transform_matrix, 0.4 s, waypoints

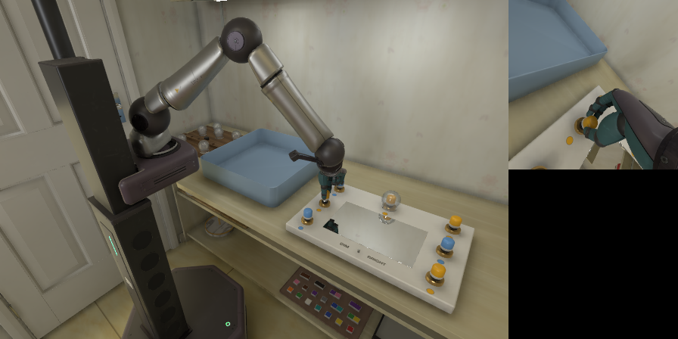R 393 -413 79, 1 0 -100, 95 33 1, 18, tips 16 29 125, 24 61 125, 6 62 125, -10 43 56, -22 42 51. Base. Camera -306 -753 606, 63 60 -49, 66 -75 -5
matrix: -0.325 0.946 0.007 0.393 0.946 0.325 0.001 -0.413 -0.001 0.007 -1.000 0.079; gripper: 0.018; thumb: 0.016 0.029 0.125; index: 0.024 0.061 0.125; middle: 0.006 0.062 0.125; ring: -0.010 0.043 0.056; little: -0.022 0.042 0.051
base: 0.000 0.000 0.000

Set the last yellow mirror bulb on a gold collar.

matrix: 0.469 0.883 0.005 0.393 0.883 -0.469 -0.004 -0.413 -0.002 0.006 -1.000 0.078; gripper: 0.003; thumb: 0.016 0.052 0.117; index: 0.022 0.052 0.122; middle: 0.005 0.053 0.122; ring: -0.010 0.042 0.056; little: -0.021 0.041 0.051
